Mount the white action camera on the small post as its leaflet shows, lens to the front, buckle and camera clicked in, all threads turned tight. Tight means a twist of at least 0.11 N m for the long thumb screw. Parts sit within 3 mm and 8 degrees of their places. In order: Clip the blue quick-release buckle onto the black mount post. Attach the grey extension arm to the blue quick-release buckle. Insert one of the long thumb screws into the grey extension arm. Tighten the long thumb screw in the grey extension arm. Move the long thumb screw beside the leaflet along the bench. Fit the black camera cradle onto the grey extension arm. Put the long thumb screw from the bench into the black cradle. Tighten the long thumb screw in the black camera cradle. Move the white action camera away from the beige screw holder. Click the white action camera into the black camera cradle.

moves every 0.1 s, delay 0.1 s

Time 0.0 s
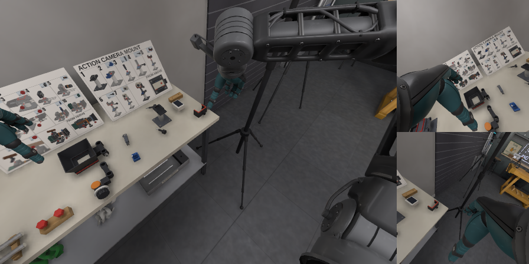C552 R520578346477597498560516578096t515488623i521606624m504606625r487607622e604521307 L405568299502598519566513426096t515512623i521394624m504394625r487393622e406578198 E456551

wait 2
R499501501500499500500
R498503501500498501500
R497505502499497502500e505510505
R497506503499495503500e507516508
R496508504499494504500e508519509
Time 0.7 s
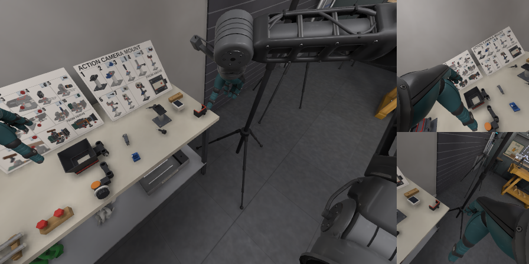C552 R519579347476597497558517580096t515488623i521606624m504606625r487607622e605523308 L405568299502598519566513426096t515512623i521394624m504394625r487393622e406578198 E456551

R495509505499493505500e509521509
R494511505499492506500e511527510
R495512507499492507500e512531510
R495513508500491508500e513534509
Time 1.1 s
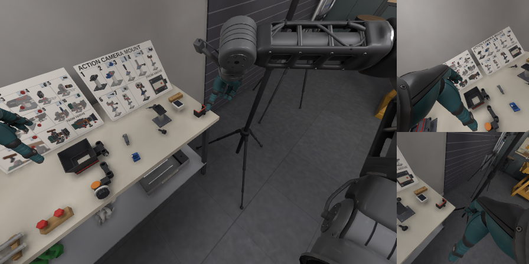C552 R517582348470595492549522585096t515488623i521606624m504606625r487607622e608531312 L405568299502598519566513426096t515512623i521394624m504394625r487393622e406578198 E456551

R496513509500491509500e514538508
R497514509501491509500e516543506
R500515511502492510500e516547503
R503515513503493510500e517548499
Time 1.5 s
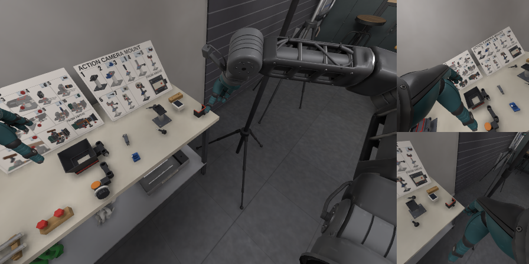C552 R515587351461592488536527589096t515488623i521606624m504606625r487607622e614547315 L405568299502598519566513426096t515512623i521394624m504394625r487393622e406578198 E456551

R506515514503494510500e516549496
R509515515504495510500e515551492
R514516516505497510500e517554486
R519517517506498509500e516553481
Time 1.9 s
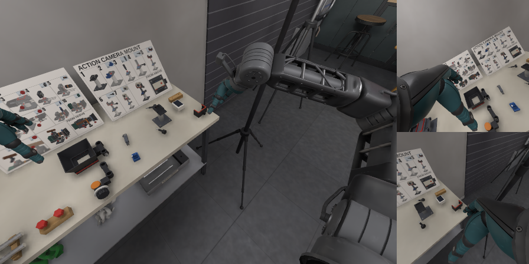C552 R516593357449585487522527594096t515488623i521606624m504606625r487607622e620566313 L405568299502598519566513426096t515512623i521394624m504394625r487393622e406578198 E456551

R524520519507500508500e516550476
R528520519508502507500e514548472
R534521517508504505500e514547467
R539521515508505503500e511544464
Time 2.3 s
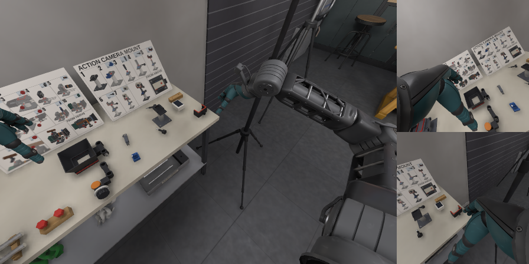C552 R524600364439579494518521596096t515488623i521606624m504606625r487607622e627587304 L405568299502598519566513426096t515512623i521394624m504394625r487393622e406578198 E456551

R543524514508506502500e510541460
R546524512508507500500
R549525509508508498500
R551524506508509497500
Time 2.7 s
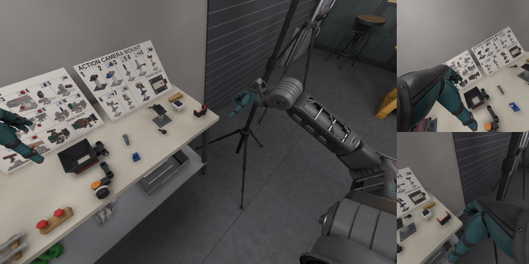C552 R541609371437577508525511596096t515488623i521606624m504606625r487607622e631603289 L405568299502598519566513426096t515512623i521394624m504394625r487393622e406578198 E456551

R553525502507509495500
R553524499506509494500e501521456
R551522496505509493500e499518459
R548521494504508493500e498515461
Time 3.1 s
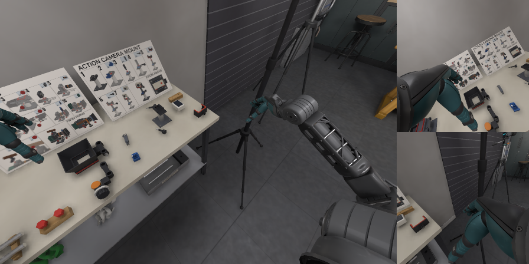C552 R562618373443579523537499593096t515488623i521606624m504606625r487607622e632614271 L405568299502598519566513426096t515512623i521394624m504394625r487393622e406578198 E456551

R545519492503508493500e498510464
R543517491502507493500e497508467
R537514490502506493500e497506472
R532512491501505494500e497505476
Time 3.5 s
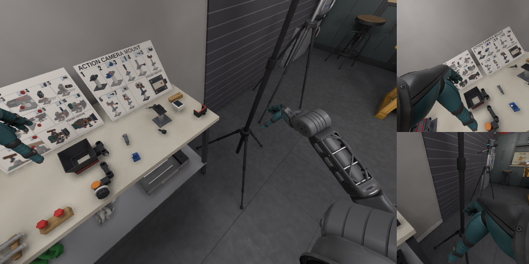C552 R581626371454582533546491588096t515488623i521606624m504606625r487607622e632618256 L405568299502598519566513426096t515512623i521394624m504394625r487393622e406578198 E456551

R526509491501505495500
R520507493501504496500
R514504495500502496500
R507502498500501498500
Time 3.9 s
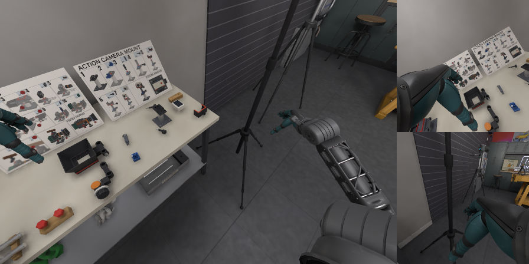C552 R592630367462585537551486585096t515488623i521606624m504606625r487607622e630620247 L405568299502598519566513426096t515512623i521394624m504394625r487393622e406578198 E456551

R503501500
R500501500
hold
hold
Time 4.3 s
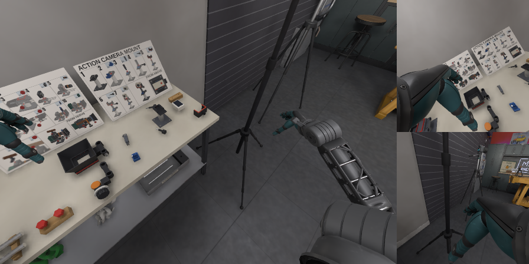C552 R594631367464585538552485584096t515488623i521606624m504606625r487607622e630620246 L405568299502598519566513426096t515512623i521394624m504394625r487393622e406578198 E456551

hold
R500497500e499498500 L500497500e500497500
R500490500e499491500 L500490500e500490500
R500481500e499483500 L500482500e500482500
R500475500e500477501 L500475500e500476501
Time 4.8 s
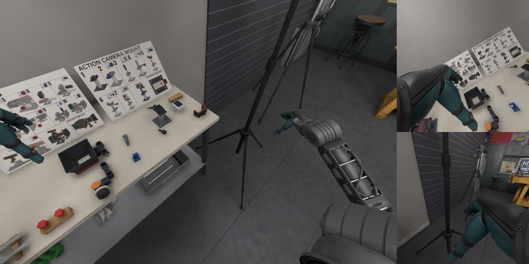C552 R594631367464586537552485584096t515488623i521606624m504606625r487607622e630619246 L405568299502598519566513426096t515512623i521394624m504394625r487393622e406577199 E456551

R500471500e501476502 L500471500e500473502
R500474500e501477502 L500474500e500475501
R500477500e500478501 L500478500e500478501
R500479500e500478500 L500480500e500480500
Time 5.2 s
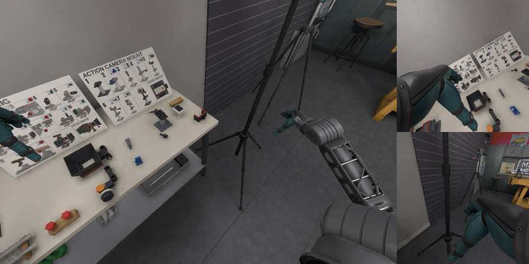C552 R594629367464585538552485584096t515488623i521606624m504606625r487607622e630620246 L405566299501598519566513426096t515512623i521394624m504394625r487393622e406577199 E456551

R500479500e500478500 L500478500e500478500
R500482500e499479499 L500482500e500480499
R500489500e499483498 L500489500e500486498
hold
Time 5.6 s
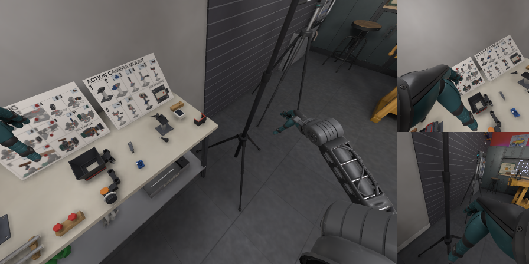C552 R594629367464586537552485584096t515488623i521606624m504606625r487607622e630620246 L405567299502598519566513426096t515512623i521394624m504394625r487393622e406577199 E456551

hold
hold
hold
hold
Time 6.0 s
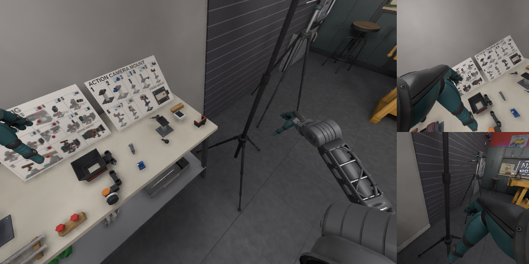C552 R594631367464586537552485584096t515488623i521606624m504606625r487607622e630620246 L405568299502598519566513426096t515512623i521394624m504394625r487393622e406578198 E456551

hold
B500499505
B500497513
B500494522
B500491531
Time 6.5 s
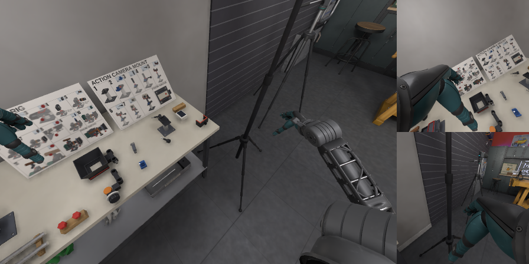C552 R594631367464586537552485584096t515488623i521606624m504606625r487607622e630620246 L405568299502598519566513426096t515512623i521394624m504394625r487393622e406578199 E456551

B499489539
B499487548
B499485555
B498482562
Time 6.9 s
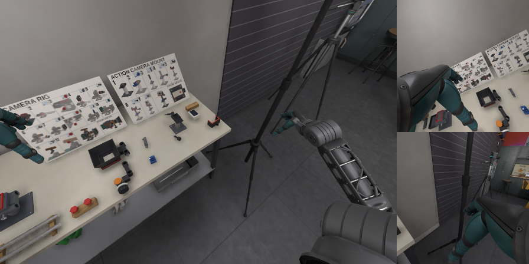C552 R594631367464586537552485584096t515488623i521606624m504606625r487607622e631620243 L405568299502598519566513426096t515512623i521394624m504394625r487393622e405578201 E456551

B496480568
B495478574
B494477579
B492476582
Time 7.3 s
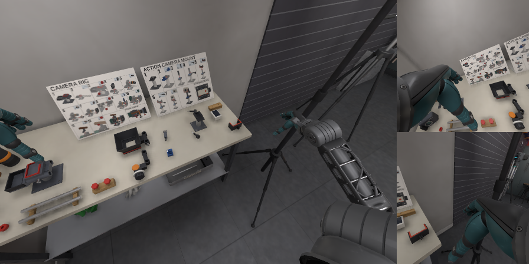C552 R594631367464586537552485584096t515488623i521606624m504606625r487607622e630620242 L405568299502598519566513426096t515512623i521394624m504394625r487393622e405578201 E456551

B490476585
B489475587
B487476589
B485477589
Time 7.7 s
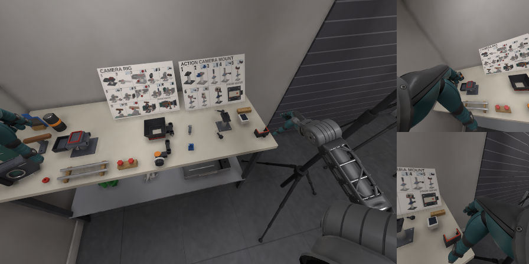C552 R594631367464586537552485584096t515488623i521606624m504606625r487607622e630620242 L405568299502598519566513426096t515512623i521394624m504394625r487393622e404578202 E456551

B484478588
B483479586
R500499501 B483481583
B483483580
